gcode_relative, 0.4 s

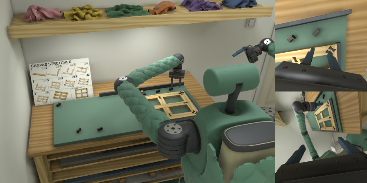R 631 -419 360, 3 86 -50, -10 -50 -86, 110. L 851 -99 103, -1 0 -100, -40 -92 0, 44. Base. Camera -743 615 1168, 81 -22 -55, -25 -97 0

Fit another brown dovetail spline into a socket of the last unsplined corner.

T1 G91 G1 X0.1 Y-0.3 Z-0.2
T2 G91 G1 X15.6 Y35.1 Z1.0 A0.1 B0.1 C16.4 S43.7
